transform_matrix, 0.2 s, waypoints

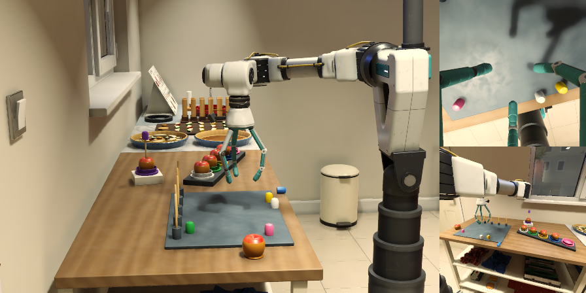R 461 -39 921, 0 1 -100, -74 -67 0, 73, tips 0 -43 199, 37 21 200, -37 22 199. Base. Camera 571 1597 1379, -3 -98 -22, -100 3 -1
matrix: 0.674 -0.739 -0.004 0.461 -0.739 -0.674 0.011 -0.039 -0.011 -0.005 -1.000 0.921; gripper: 0.073; thumb: 0.000 -0.043 0.199; index: 0.037 0.021 0.200; middle: -0.037 0.022 0.199
base: 0.000 0.000 0.000

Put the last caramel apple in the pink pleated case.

matrix: 0.675 -0.738 -0.002 0.457 -0.738 -0.674 0.042 0.085 -0.032 -0.027 -0.999 0.921; middle: -0.038 0.022 0.200
